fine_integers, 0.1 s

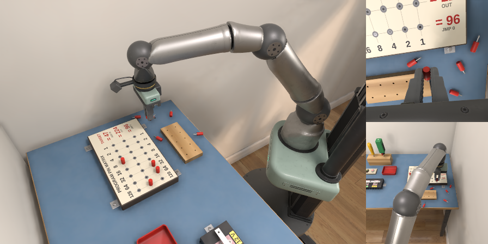R 584 280 920, -3 -3 -100, 73 -68 0, 10. Base. Camera 299 847 1499, 20 -69 -70, -95 -31 3
58385,28017,91956,28691,12430,-577,1034,0,0,0

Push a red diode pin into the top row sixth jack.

59371,31440,92248,28688,15062,3605,44,-12,8,-1
